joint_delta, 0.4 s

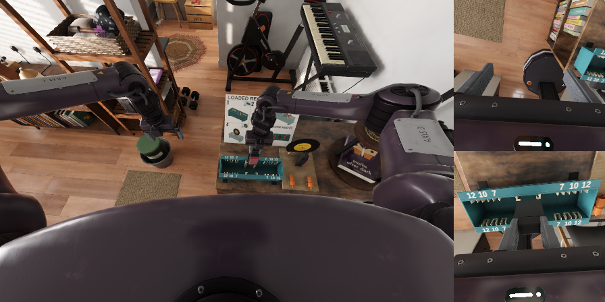R joints 78 35 -104 92 -72 -6 -27, 438 -152 970, -10 0 -100, -9 -100 1, 31. L joints 96 47 -113 100 -71 1 142, 476 236 1052, 0 0 -100, 0 -100 0, 110. Torso joints 916. Base. Camera 120 -2 1606, 45 -2 -89, -5 -100 0

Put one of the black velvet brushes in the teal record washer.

R481487494466514510479469 L500500500500500500500500 B500500500
